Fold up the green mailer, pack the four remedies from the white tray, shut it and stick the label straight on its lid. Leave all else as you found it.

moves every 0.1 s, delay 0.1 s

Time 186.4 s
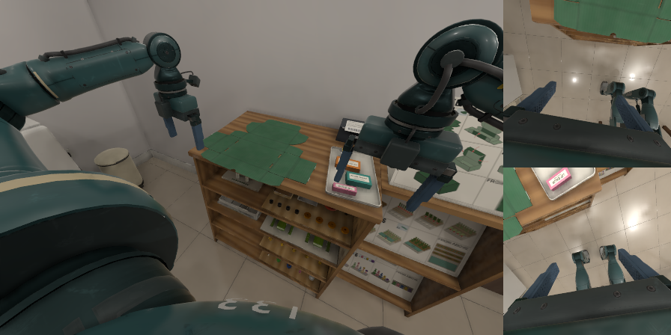C539 R560559308500600500581500441110e606531255 L455564361499600500581501442110e399523313 E536539

hold
E490501
E466502
E433504
E400505
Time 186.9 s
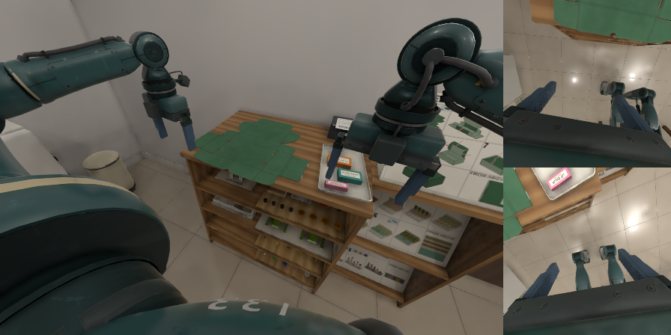C539 R550559314500600500587500451110e602531267 L439564354499600500588501452110e390523300 E529539

E377507
E368508
E375507
E397506
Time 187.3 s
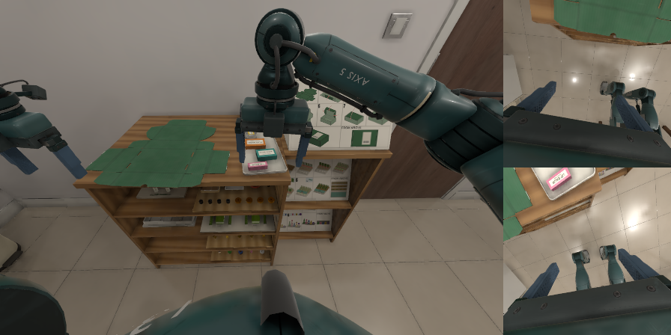C541 R500559327500600500600500502110e568530313 L384563305499600500600501503110e369522233 E499541

E432504
hold
hold
hold
